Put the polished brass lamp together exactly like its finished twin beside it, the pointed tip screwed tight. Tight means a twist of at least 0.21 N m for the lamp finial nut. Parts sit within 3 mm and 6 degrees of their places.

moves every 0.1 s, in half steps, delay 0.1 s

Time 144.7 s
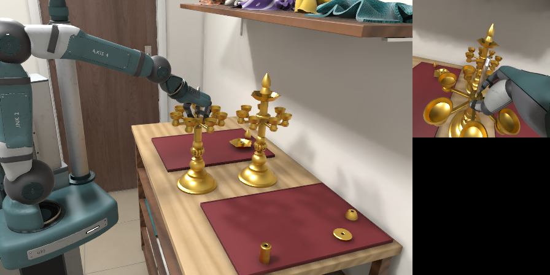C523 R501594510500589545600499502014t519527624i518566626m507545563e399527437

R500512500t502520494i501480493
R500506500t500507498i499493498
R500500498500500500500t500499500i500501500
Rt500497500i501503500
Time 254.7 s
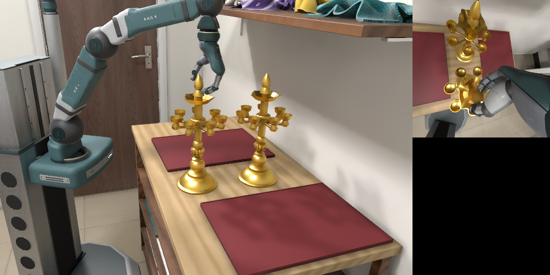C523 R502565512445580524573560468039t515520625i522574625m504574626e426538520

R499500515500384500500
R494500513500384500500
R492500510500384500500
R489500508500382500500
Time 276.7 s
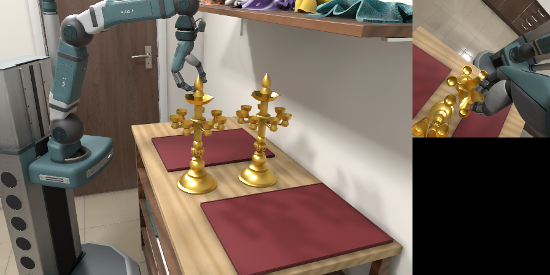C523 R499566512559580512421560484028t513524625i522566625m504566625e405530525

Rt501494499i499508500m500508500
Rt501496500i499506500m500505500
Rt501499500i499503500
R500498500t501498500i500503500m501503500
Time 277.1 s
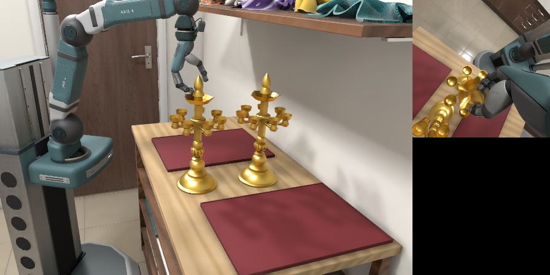C523 R499566512559580512422560484041t514518624i521574625m504574625e405530525

R500484500
R498468500i500502500
R496450499m500501500
R494440499
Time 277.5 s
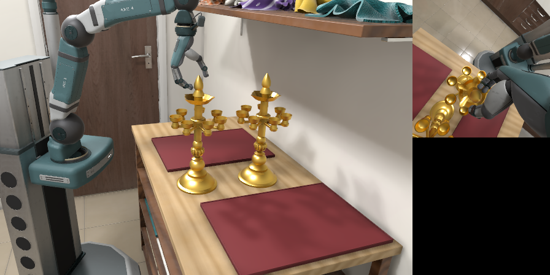C523 R499561512559580512422560484045t515517624i521577625m504577625e406530525

R492448500
R484464499t500494500i500506500m500506500
R465480499500502500500t500493500i500508500m500508500
R445488499m500506500
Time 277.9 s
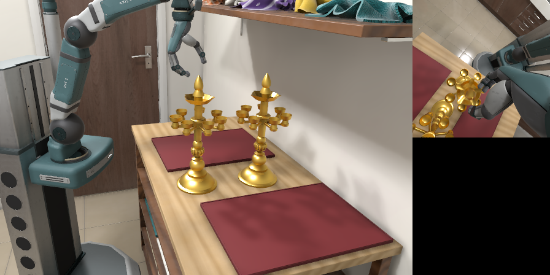C523 R497552512559580512421560484048t515515624i521578625m504578625e408530525

R424490497500504500500
R409490495500506500500
R407492496500506500500
R414492497500506502500
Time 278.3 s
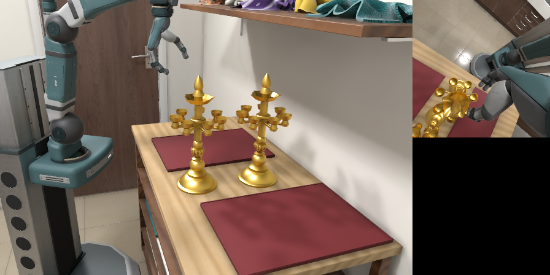C523 R480549511560580510422561487060t515510624i521584625m504584625e393528527

R436494496500504502500
R459496498500504502500
R480498500
hold
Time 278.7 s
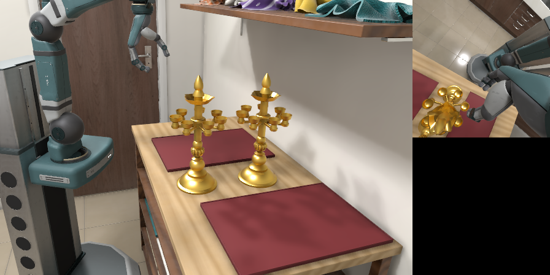C523 R467548510560580508421560490060t515510624i521584625m504584625e380528529

hold
hold
hold
hold
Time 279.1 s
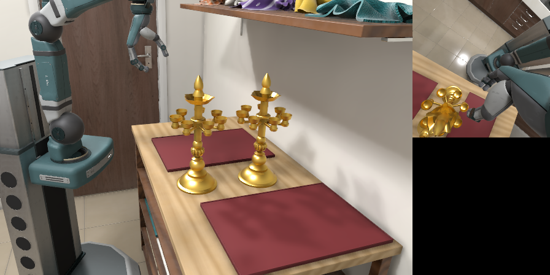C523 R467548510559580508421560490060t515510624i521584625m504584625e379528529

hold
hold
hold
hold
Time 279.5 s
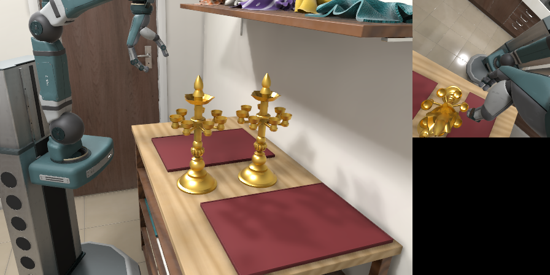C523 R467548510559580508421560490060t515510624i521584625m504584625e379528529

hold
hold
hold
hold
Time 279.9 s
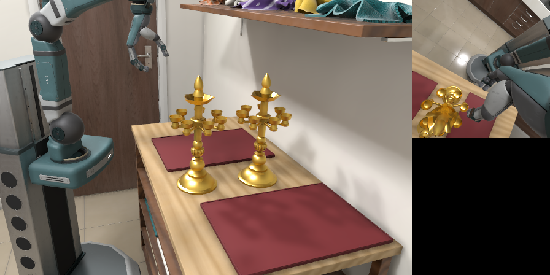C523 R467548510559580508421560490060t515510624i521584625m504584625e379528529

done
